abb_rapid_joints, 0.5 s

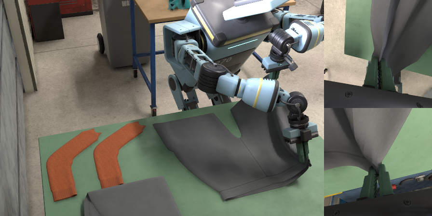R joints 129 20 -104 65 79 -66 64, 732 -164 78, 46 -5 -89, 23 97 7, 6. L joints 135 12 -86 105 112 -98 81, 380 3 162, -11 9 -99, -23 -97 -6, 4. Torso joints 350. Base. Camera 1395 -1161 1091, -69 42 -59, 52 85 0
T_ROB_R: MoveAbsJ [128.7,20.5,-104.0,65.3,78.9,-66.0,63.9], vmax, fine, tool0;
T_ROB_R: g_MoveTo 6.1;
T_ROB_L: MoveAbsJ [135.1,12.0,-85.9,105.1,111.9,-97.8,81.4], vmax, fine, tool0;
T_ROB_L: g_MoveTo 3.9;
Set_torso [349.9];
Set_base [0.0,0.0,0.0];

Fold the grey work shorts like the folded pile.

T_ROB_R: MoveAbsJ [130.0,24.7,-103.1,70.6,77.7,-64.6,65.9], vmax, fine, tool0;
T_ROB_R: g_MoveTo 6.5;
T_ROB_L: MoveAbsJ [139.2,4.7,-84.6,96.6,117.1,-101.3,81.4], vmax, fine, tool0;
T_ROB_L: g_MoveTo 0.0;
